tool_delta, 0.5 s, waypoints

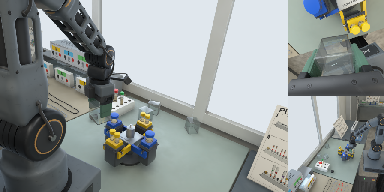R -119 365 635, -1 100 1, 67 1 -74, 61. Base. Camera 591, 4 43 90, 100 -9 0

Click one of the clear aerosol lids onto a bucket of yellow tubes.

R513527501499499479489 B500500500
